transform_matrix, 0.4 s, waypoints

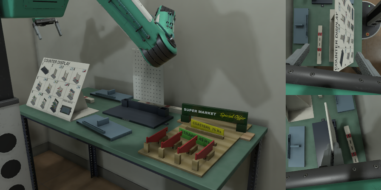R 579 -94 302, -2 50 -86, 100 5 0, 4. L 385 457 387, 5 -45 -89, -99 10 -10, 110. Base. Camera -402 -935 478, 71 64 -29, 66 -75 -2
right matrix: -0.042 0.999 -0.019 0.579 0.864 0.046 0.502 -0.094 0.502 0.005 -0.865 0.302; gripper: 0.004
left matrix: -0.132 -0.990 0.046 0.385 -0.889 0.098 -0.448 0.457 0.439 -0.100 -0.893 0.387; gripper: 0.110
base: 0.000 0.000 0.000

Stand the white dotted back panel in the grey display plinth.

right matrix: -0.041 0.999 -0.020 0.570 0.862 0.046 0.505 -0.072 0.506 0.003 -0.863 0.297; gripper: 0.000
left matrix: -0.132 -0.990 0.046 0.385 -0.889 0.098 -0.447 0.456 0.438 -0.100 -0.893 0.387
